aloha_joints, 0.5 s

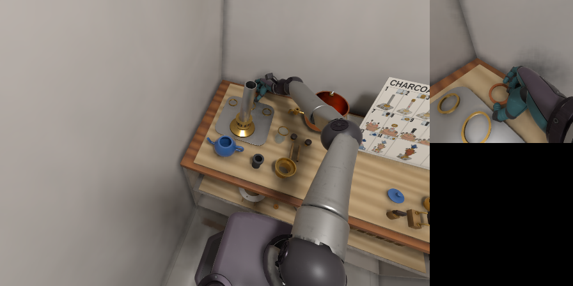R joints 8 92 58 36 -18 36 -15, 765 256 18, -21 54 -81, 93 36 0, 36, tips 15 12 112, 15 82 112, 6 44 75, -10 40 66, -21 39 60. Torso joints 655. Base. Camera 7 178 764, 48 18 -86, 35 -94 0
[0.136, 1.604, 1.018, 0.637, -0.307, 0.624, -0.260, 0.37, 0.015, 0.012, 0.112, 0.015, 0.082, 0.112, 0.006, 0.044, 0.075, -0.010, 0.040, 0.066, -0.021, 0.039, 0.060, 0.655, 0.000, 0.000, 0.000]

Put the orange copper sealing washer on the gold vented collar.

[0.133, 1.611, 1.019, 0.629, -0.306, 0.623, -0.265, 0.29, 0.016, 0.017, 0.107, 0.016, 0.077, 0.107, 0.006, 0.043, 0.074, -0.010, 0.040, 0.066, -0.021, 0.039, 0.060, 0.655, 0.000, 0.000, 0.000]
